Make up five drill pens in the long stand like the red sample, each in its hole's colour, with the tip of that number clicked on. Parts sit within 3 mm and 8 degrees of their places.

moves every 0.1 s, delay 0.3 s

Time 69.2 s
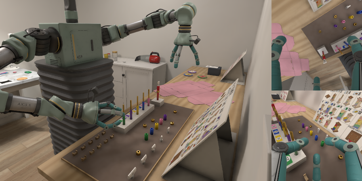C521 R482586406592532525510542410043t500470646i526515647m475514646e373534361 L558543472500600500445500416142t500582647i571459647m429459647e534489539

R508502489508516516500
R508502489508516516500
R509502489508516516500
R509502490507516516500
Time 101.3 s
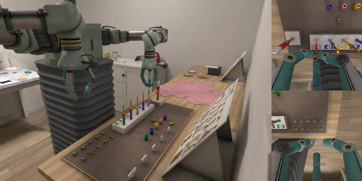C521 R449553386500600500411500455036t500474646i522513646m477513646e384497359 L517575476500600500494500400012t500511646i514492646m487492646e538512543

L498503500501500500500
L498507499503500500500
L498510499
L499508499
L499507500
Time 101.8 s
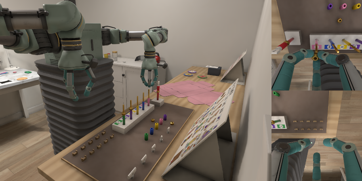C521 R449553386500600500411500455036t500474646i522513646m477513646e384497359 L517575476500600500494500400012t500511646i514492646m487492646e538513542

L499508501
L499511502
L499514502
L500518501
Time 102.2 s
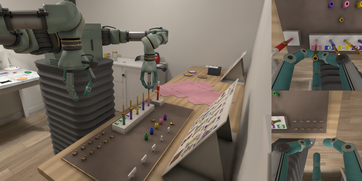C521 R449553385500600500411500455036t500474646i522513646m477513646e384497359 L516578475500600502494502400012t500511646i514492646m487492646e538515541

L500521501
L500522501
L499520501t501490495i482509489m515506492
L499515501
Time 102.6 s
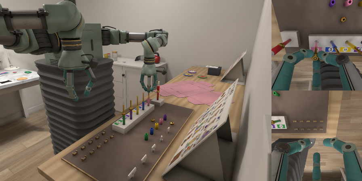C521 R449553386500600500411500455036t500474646i522513646m477513646e384497359 L516584475500600502494502400012t500511646i514492646m487492646e538518541

L499509501
hold
L500501501
hold
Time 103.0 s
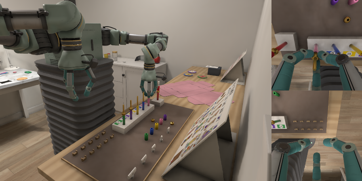C521 R449553386500600500411500455036t500474646i522513646m477513646e384497359 L516591475500600502494502400012t500511646i514492646m487492646e537522540

hold
hold
Lt501493497i487507493m511505494
Lt500497499i495502498m504502498
Lt500501500i501500500m499500500
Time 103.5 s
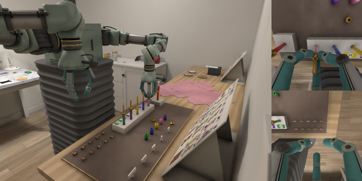C521 R449553386500600500411500455036t500474646i522513646m477513646e384497359 L516592475500600502494502400012t500511646i514492646m487492646e537523540

Lt500502500i502499500m498499500
Lt500503500i503499500m498498500
Lt500504500i503498500m497498500
L499499501t500514500i510494500m490494500
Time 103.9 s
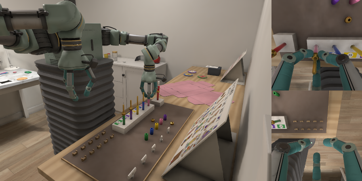C521 R449553386500600500411500455036t500474646i522513646m477513646e384497359 L516592475500600502494502400016t500513646i516491646m486491646e537523540

Lt500514500
Lt500511500i506496500
Lt500505500
Li501500500
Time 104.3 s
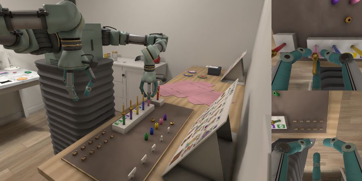C521 R449553386500600500411500455036t500474646i522513646m477513646e384497359 L516592475500600502494502400035t500524646i523487646m479487646e537523540

hold
L500497501
L499489501
L499478501
L499464501
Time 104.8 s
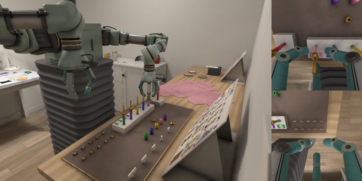C521 R449553386500600500411500455036t500474646i522513646m477513646e384497359 L516592475500600502494502400042t500529646i526485646m475485646e537523540

L502457498
L512465484
L523482468
L531500455499500500500
